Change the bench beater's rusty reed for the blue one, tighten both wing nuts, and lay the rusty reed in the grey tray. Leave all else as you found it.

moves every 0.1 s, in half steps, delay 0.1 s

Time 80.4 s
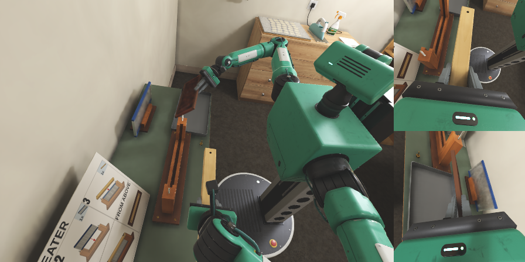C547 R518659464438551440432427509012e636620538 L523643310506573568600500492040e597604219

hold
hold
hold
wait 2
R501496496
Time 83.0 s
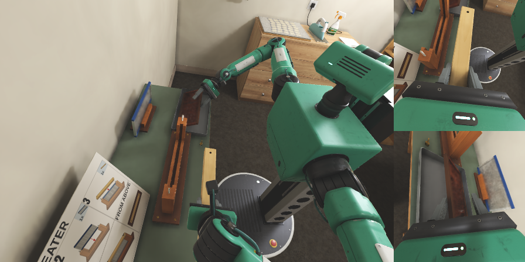C547 R522677462438549439434425507070e634621538 L523643310506573568600500492040e597604219

R502506498500500500515
R502508500
R502508500500500500516
R500508500
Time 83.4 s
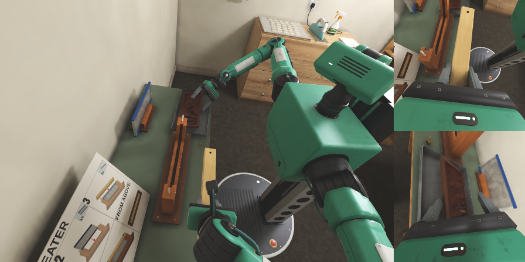C547 R522679462438549439434426507101e633621538 L523643310506573568600500492040e597604219

R500508500
R500504500
hold
hold
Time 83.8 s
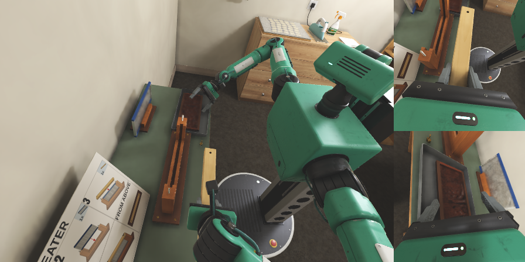C547 R521681462439550439433426507106e632621538 L523643310506573568600500492040e597604219

R512498501
R523494499
R525486498
R519476496500500500460
